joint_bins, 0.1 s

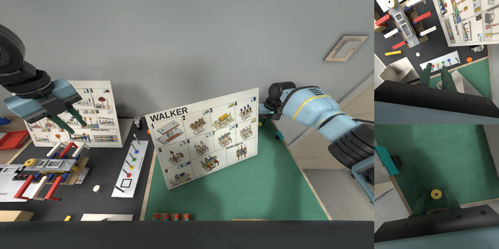R joints 97 36 -72 48 74 -84 11, 641 -397 796, 0 0 -100, 1 100 0, 38. L joints 118 66 -73 117 99 -105 -75, 431 327 1026, 0 -1 -100, 80 -60 1, 24. Torso joints 404. Base. Head 0 49. Camera 192 0 1306, 66 0 -76, 0 -100 0

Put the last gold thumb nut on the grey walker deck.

128 128 128 128 128 128 128 35 128 128 128 128 128 128 128 56 128 128 128 128 128 128
